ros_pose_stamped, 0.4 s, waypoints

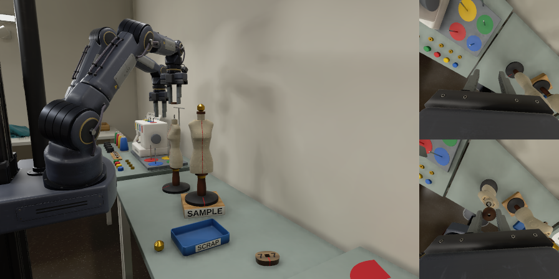R 467 137 408, -1 -1 -100, 64 -77 0, 31. L 473 368 332, 0 0 -100, 49 -87 0, 44. Base. Camera 71 -928 429, 47 87 -17, 88 -47 0
right_pose: {position: {x: 0.4674, y: 0.1368, z: 0.4079}, orientation: {x: 0.941, y: 0.337, z: -0.004, w: 0.002}}
right_gripper: {position: 0.0306}
left_pose: {position: {x: 0.4726, y: 0.3684, z: 0.3322}, orientation: {x: 0.967, y: 0.256, z: 0.001, w: 0.002}}
left_gripper: {position: 0.0437}
base: {forward: 0.0000, left: 0.0000, turn_left: 0.000}

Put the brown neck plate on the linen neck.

right_pose: {position: {x: 0.4645, y: 0.1361, z: 0.3861}, orientation: {x: 0.940, y: 0.341, z: -0.001, w: -0.002}}
right_gripper: {position: 0.0243}
left_pose: {position: {x: 0.4728, y: 0.3686, z: 0.3322}, orientation: {x: 0.967, y: 0.256, z: 0.001, w: 0.002}}
base: {forward: -0.0001, left: 0.0000, turn_left: 0.000}
